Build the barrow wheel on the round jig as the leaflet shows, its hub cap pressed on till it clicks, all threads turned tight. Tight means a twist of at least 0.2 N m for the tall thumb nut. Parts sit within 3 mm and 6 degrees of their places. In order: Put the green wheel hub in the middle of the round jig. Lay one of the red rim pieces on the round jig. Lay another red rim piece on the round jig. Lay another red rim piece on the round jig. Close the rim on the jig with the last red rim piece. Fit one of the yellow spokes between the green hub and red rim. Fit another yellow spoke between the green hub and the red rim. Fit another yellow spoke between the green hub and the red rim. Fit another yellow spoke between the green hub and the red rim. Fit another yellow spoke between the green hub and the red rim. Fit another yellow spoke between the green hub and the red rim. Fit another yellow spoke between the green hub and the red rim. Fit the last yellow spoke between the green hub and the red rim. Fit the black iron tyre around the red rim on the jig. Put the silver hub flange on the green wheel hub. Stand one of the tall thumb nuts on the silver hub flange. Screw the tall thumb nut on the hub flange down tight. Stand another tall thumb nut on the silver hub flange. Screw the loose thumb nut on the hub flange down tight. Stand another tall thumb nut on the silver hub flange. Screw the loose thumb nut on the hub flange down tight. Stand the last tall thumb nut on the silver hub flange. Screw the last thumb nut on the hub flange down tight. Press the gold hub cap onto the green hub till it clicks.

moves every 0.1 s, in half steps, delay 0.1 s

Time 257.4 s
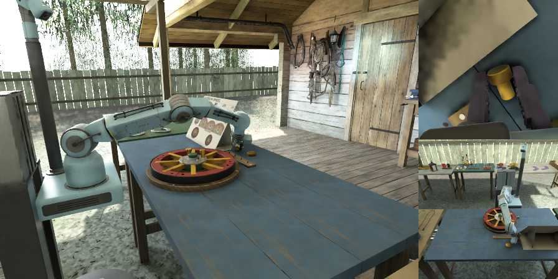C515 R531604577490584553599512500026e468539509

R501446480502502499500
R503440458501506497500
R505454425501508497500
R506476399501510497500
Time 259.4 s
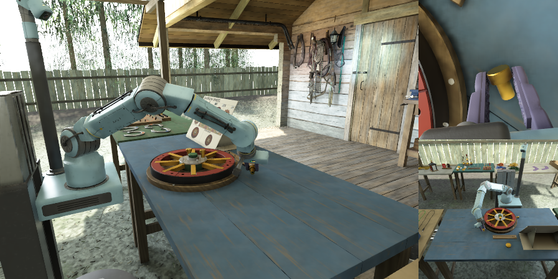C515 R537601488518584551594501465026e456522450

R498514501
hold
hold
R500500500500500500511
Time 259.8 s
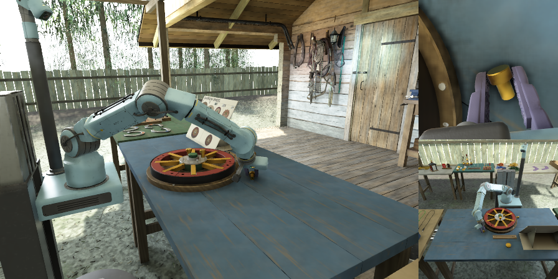C515 R537604488518584551594501465026e456522450

hold
hold
hold
hold
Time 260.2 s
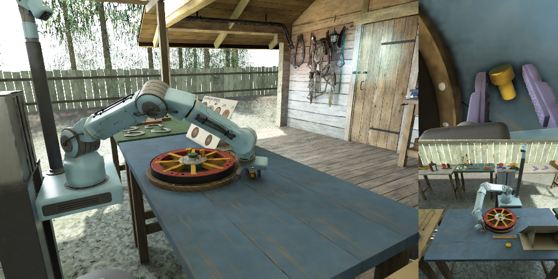C515 R537604488518584551594501465037e456522450

R496500501
R494500502
R496500501
hold
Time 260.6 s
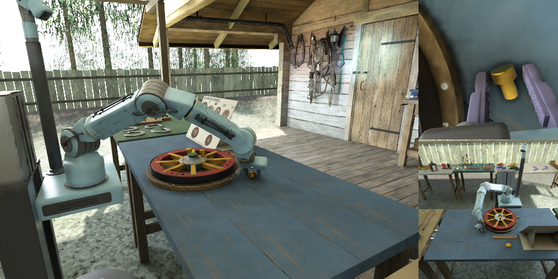C515 R536604488518584551594501465037e456522450

hold
R500484500
R501468502494498502500
R499460503476496509500
R498462505456494515500
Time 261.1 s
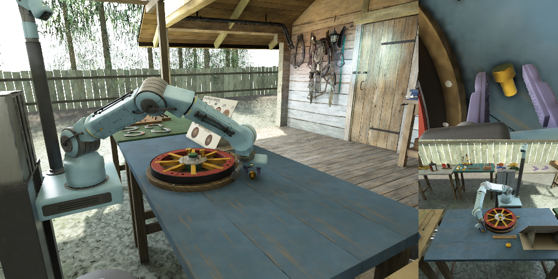C515 R536600488516587547594501466037e456517455

R500472506441494519500
R500486504430492523500
R502492506421492524500
R502490506415490524500
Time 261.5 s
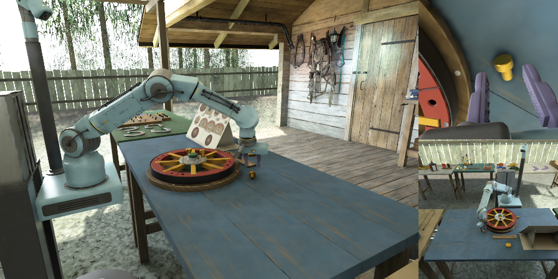C515 R536595489503599512596501470037e459513475

R502486506413490525500
R503484507412490523500
R502486510417490519500
R502492512427492516500
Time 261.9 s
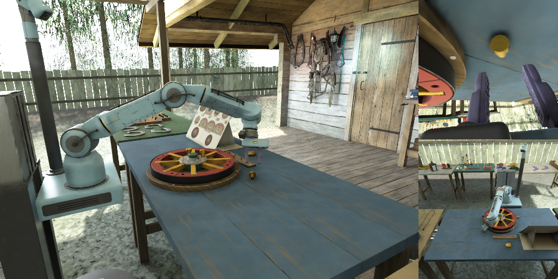C515 R536592490487581444598501478037e465530510

R503502507446494510500
R502512506470496505500
R500510500486498503500
hold
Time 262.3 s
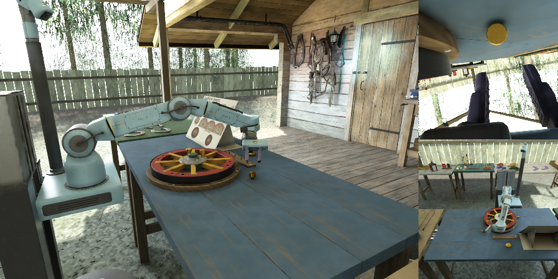C515 R536592492485558420598500481037e467542519

hold
hold
R499502498
R500510496
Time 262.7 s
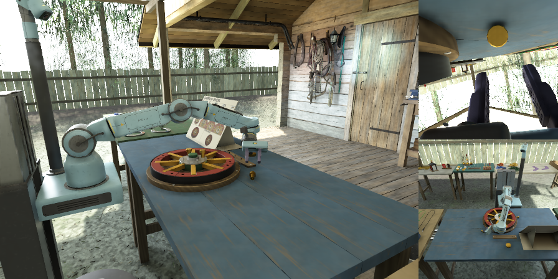C515 R537593492485557419598500482037e467542519

R501518491
R499530487
R498536484500502500500
R500538483
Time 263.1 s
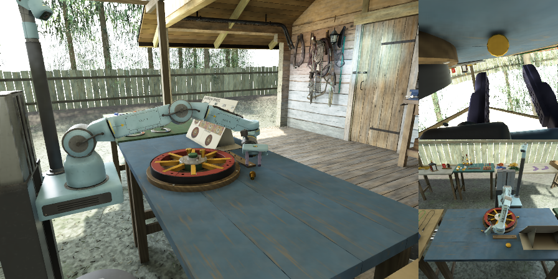C515 R536598490485557419598500482037e468545518

R500534483
R499524487
R499516492500500500463
R500508496
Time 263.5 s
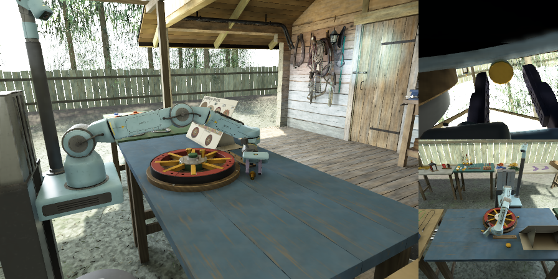C515 R536604486484557419598500481037e468547517

hold
hold
R500500500
hold
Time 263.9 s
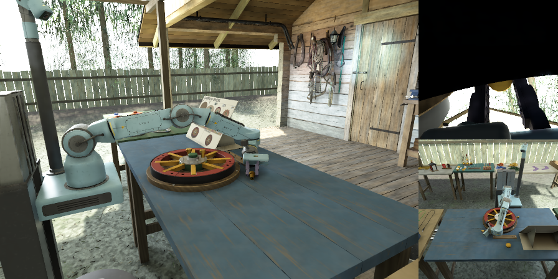C515 R536605486484557419598500481024e469548516

R500498500
R500484500
R500466500
R498438501503500501500
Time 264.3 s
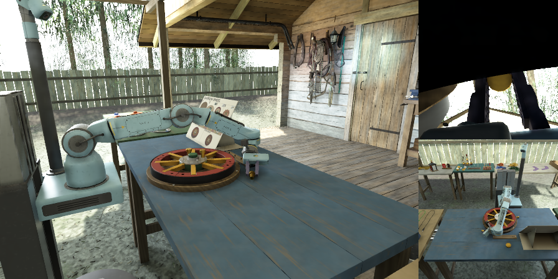C515 R536604486484557419598500481024e468547516

R492422501506498500500e486428491
R477426502516496496500
R464446506526492496500
R452462510535490495500e449374479
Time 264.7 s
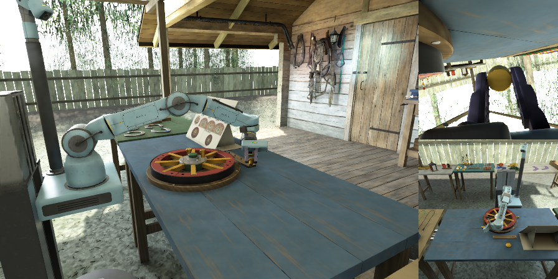C515 R534589486486562422598500483024e465531514

R440474511543488494500e439372466
R432482513549488494500
R424486514556486495500
R409484520566482498500
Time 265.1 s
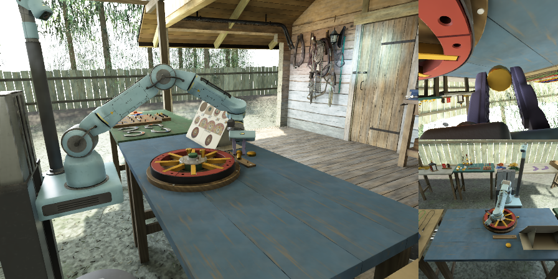C515 R520583489496586449600501493024e448497501

R402476523571482500500
R407476521567484502500
R413478519563484503500
R417482517560484507500e439466425
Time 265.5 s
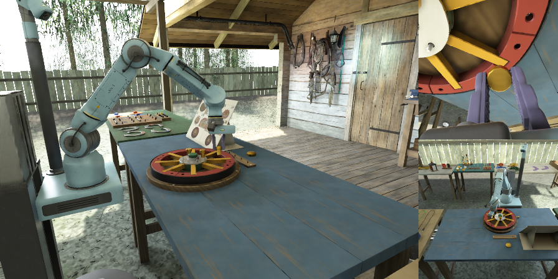C515 R499578494500600496600501507024e430481481

R417486517559484509500e449478434
R435502515548486507500e472492444
R458524508532492505500
R480534504517496504500
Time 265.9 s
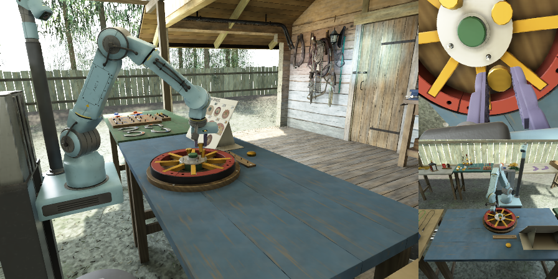C515 R484576497494595530599500517024e423478471

R494530500
R500516500
R500506500
R500502500
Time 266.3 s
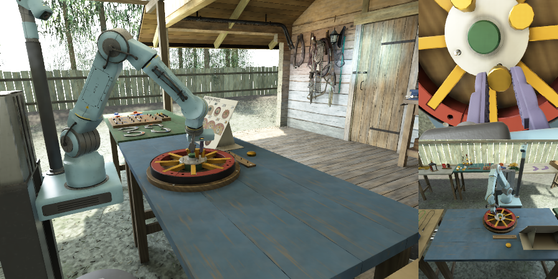C515 R481582497492593537598501519024e425480467

hold
hold
hold
R502504499502500499500
R503508501
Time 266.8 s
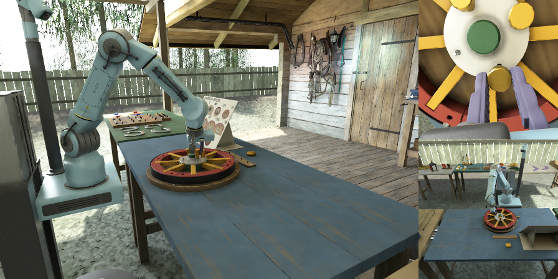C515 R481582497492593537598501519024e426480467

R501510502503500501500
R500510500
R501510497
R500510500
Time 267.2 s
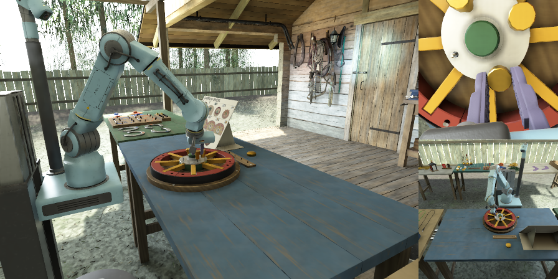C515 R482584497492592538598501519024e427482466

R501512502
R500510500
R503508501
R500500500
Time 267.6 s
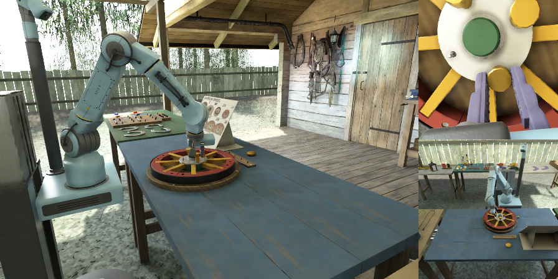C515 R482586497492592538598501519024e428482466

hold
hold
hold
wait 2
R501500502500500500510
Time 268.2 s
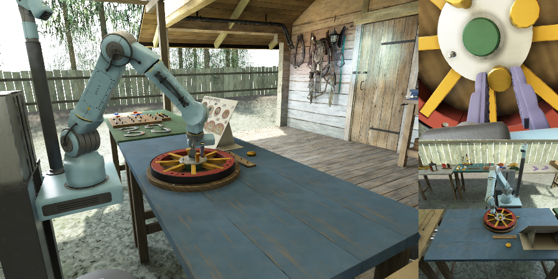C515 R482586497492592538598501519024e428482466

hold
hold
hold
R502500499497500499500
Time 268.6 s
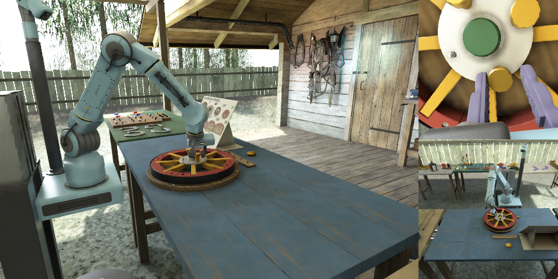C515 R482586497492592538598501519034e428482466

R497500499490500497500
R495498498479500495500
R495496498463500493500
R499494498451500491500
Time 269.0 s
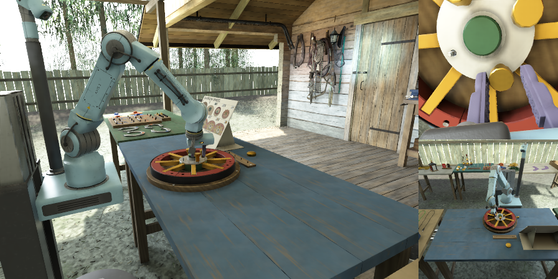C515 R481586497494596527598501519034e426479474

R502494499458500491500
R502496499472500494500
R501498497486500497500
hold
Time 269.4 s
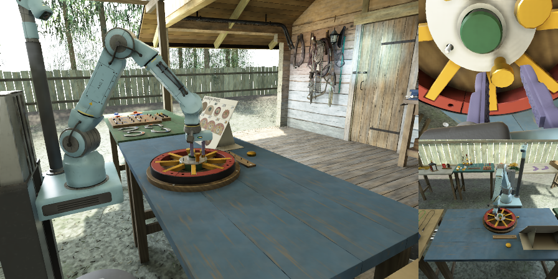C515 R481585497499600501598500519034e424476485

hold
R505502518
R510504532
R518504530
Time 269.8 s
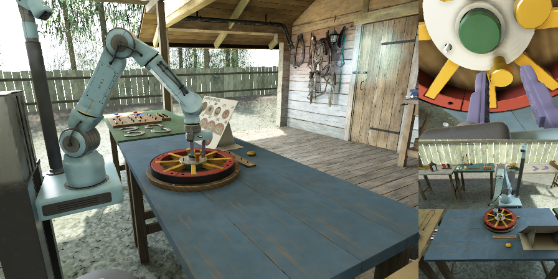C515 R481585499499600500598501518034e425477487

R534502521
R541502506
R535502495
R526502484
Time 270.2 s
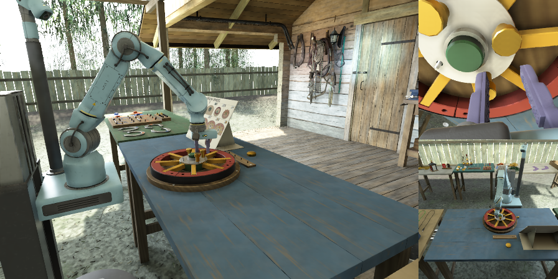C515 R487585503499600500598501519034e428479488

R518500469
R507500463
R500500466
R485500473498500501500
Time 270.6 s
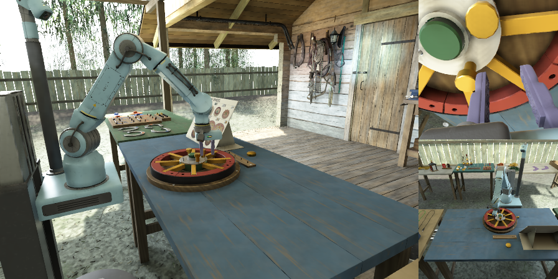C515 R491586497500600501598500519034e430481484

R471500481
R465500492
R463500504
R469500520
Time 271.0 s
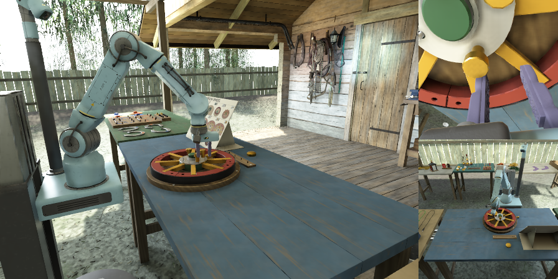C515 R486586492500600499598500519034e426478484

R478500538
R493500548
R505500541
R518500530
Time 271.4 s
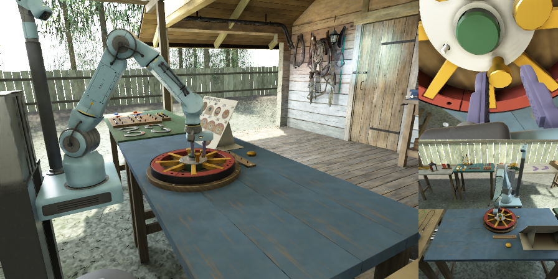C515 R481586499499600499598501518034e425477487

R533500524
R542500507
R537500496
R528500483
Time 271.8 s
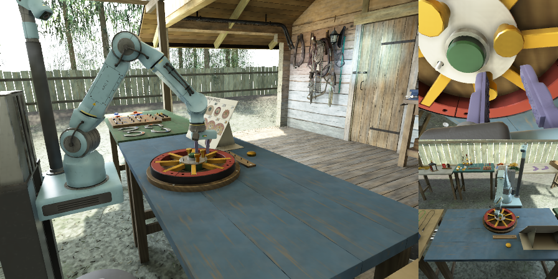C515 R487586503499600500598501519034e430480488

R518500469
R507500463
R500500466
R485500473
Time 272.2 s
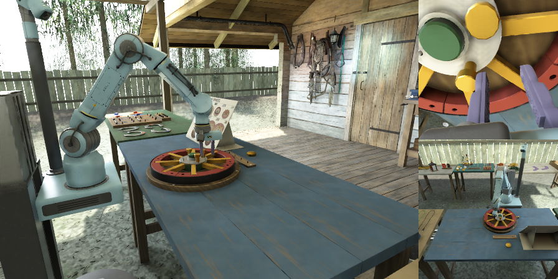C515 R491586497500600500598500519034e430481485

R471500481
R465500492
R463500504
R469500520
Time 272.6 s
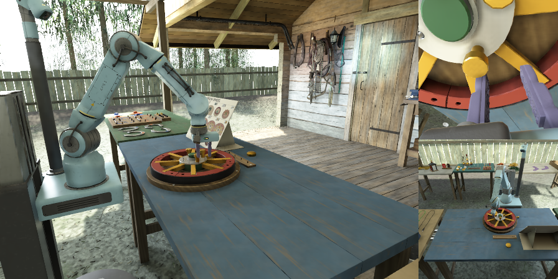C515 R487586493500600500598500519034e428479483

R480500538
R495500547
R503500542
R519500531
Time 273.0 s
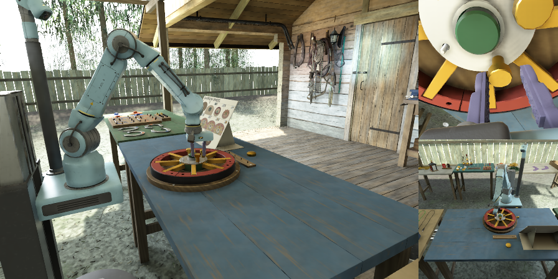C515 R481586498499600499598501519034e425477486

R533500524
R542500509
R535500497
R526498484
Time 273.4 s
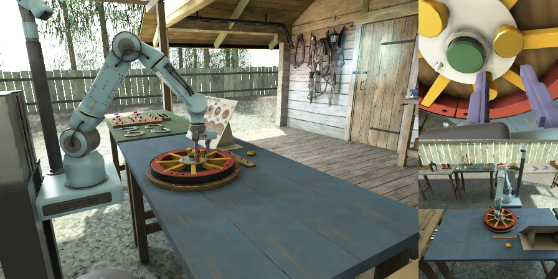C515 R486586503499600500598501519034e429479488

R516500470
R509500462
R501500465
R487500473
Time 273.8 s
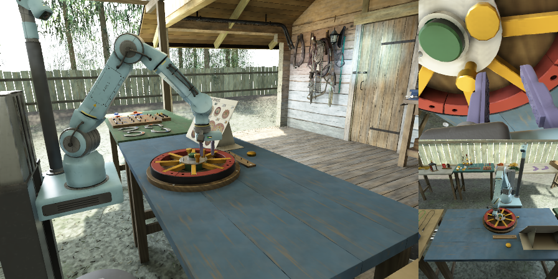C515 R491586497499600500598501519034e431481485

R473500480
R461500489
R460500501
R469498519
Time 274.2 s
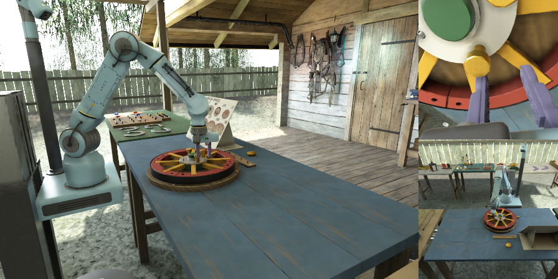C515 R486586492500600500598500519034e428479483

R478498532
R491500527
R497500510
hold
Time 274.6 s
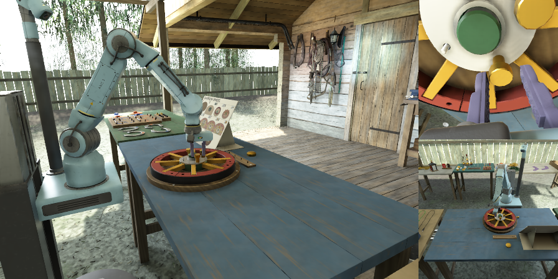C515 R481586497500600500598500519034e425477485

hold
R500500500500500500466
hold
hold
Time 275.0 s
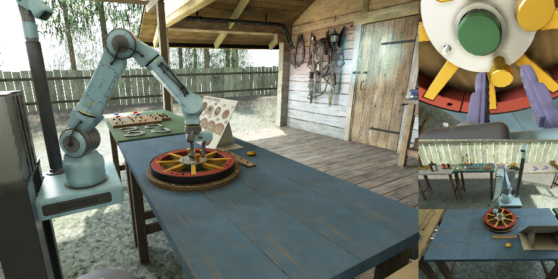C515 R481586497499600500598501519034e425477485

hold
hold
hold
R498500501500504500500
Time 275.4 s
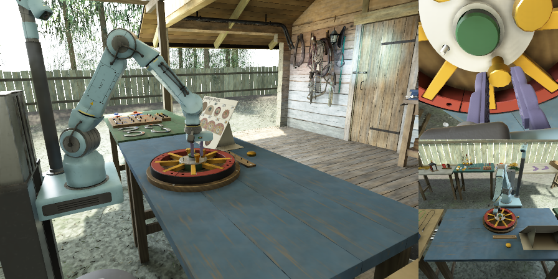C515 R481586497500600500598500519024e425477485

R497500503500524500500
R498500505500548500500
R499500509500570500500
R500500511500586500500
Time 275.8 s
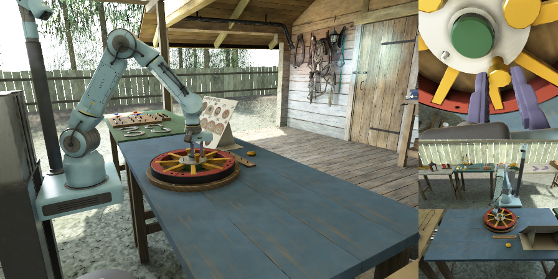C515 R481586497500600500600500500024e425477487

R502500510500594500500
R504502509500594500500
R505502509500592500500
R507502508499596498500
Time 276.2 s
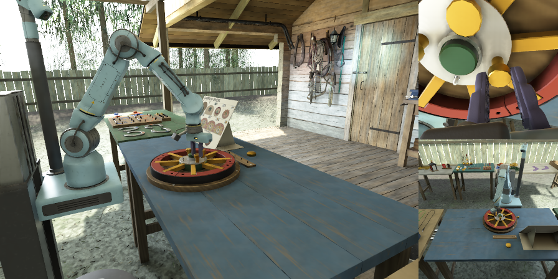C515 R482586499499600500579501438024e425477493

R508502505499596498500
R508502505500592500500
R510502503500594500500
R509502501500594500500
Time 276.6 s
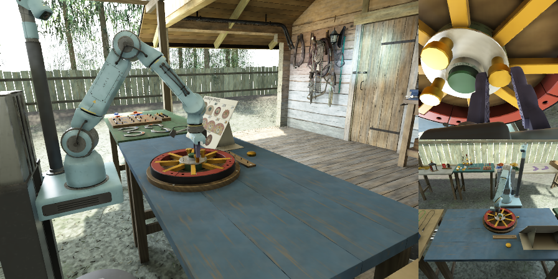C515 R484586500500600500510500400024e426478501

R509502501500594500500
R508502499500590500500
R500500500500492500500
R496500501
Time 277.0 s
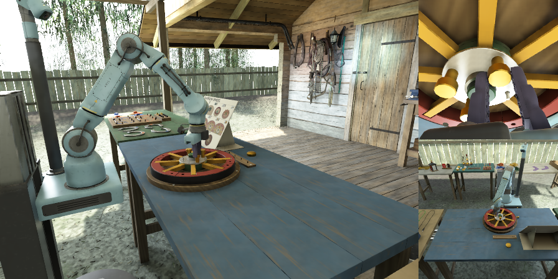C515 R486586500500600500453499412024e426479505

hold
hold
hold
R502500499500518500500
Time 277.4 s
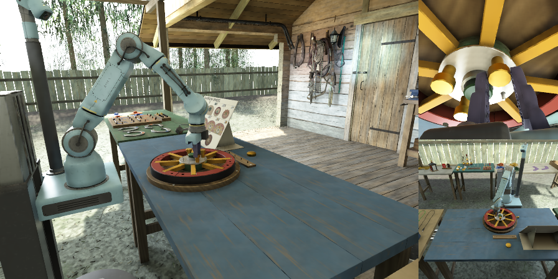C515 R485586500499600500469499405024e426479504

R504500499502540499500
R506500498502560499500
R507502497500570500500
R507502495500576500500
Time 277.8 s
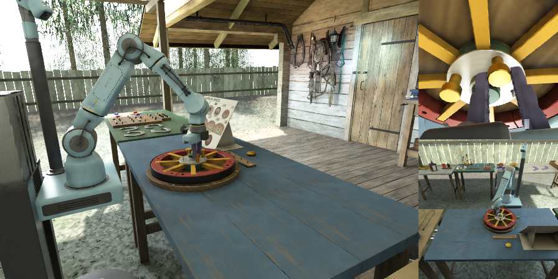C515 R487586500500600500435500424024e427480508

R507502495500574500500
R505502496502566499500
R503502497502552499500
R502502499500530500500
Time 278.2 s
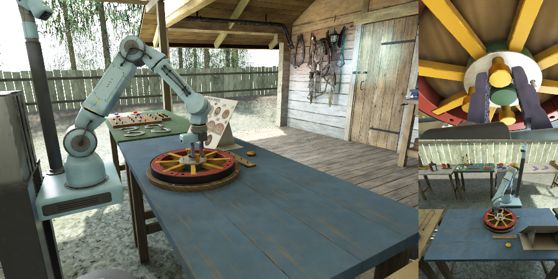C515 R487586498500600501408500462025e427482512

R503502501500512500500
hold
hold
R500500500
hold
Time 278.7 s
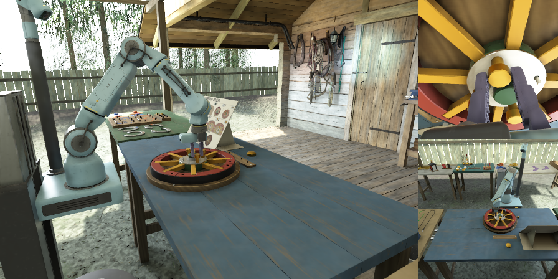C515 R487586498500600500406500467024e428482513

hold
hold
R500500500500500500510
hold
